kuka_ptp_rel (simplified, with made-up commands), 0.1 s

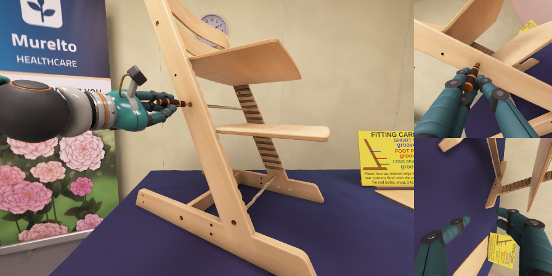R joints 0 91 -13 119 35 -17 51, 484 -388 222, 83 25 -49, 47 15 87, 46, tips 0 -32 145, 12 31 147, -12 32 146. L joints 72 70 -74 117 152 39 -19, 596 132 378, 89 -46 5, -31 -67 -68, 0, tips 0 -5 150, 12 -32 158, -12 -9 155. Torso joints 484. Base. Head 5 7. Camera 199 9 362, 99 9 -13, 9 -100 0

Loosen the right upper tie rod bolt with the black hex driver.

R: PTP_REL {A1 -0.06, A2 0.00, A3 0.06, A4 0.03, A5 -0.03, A6 -0.01, A7 0.02}
R: GRIP(46.3)
L: SET_thumb({thumb_x 0.0, thumb_y 1.4, thumb_z 2.1})
L: SET_middle({middle_x 0.0, middle_y -1.1, middle_z -0.2})
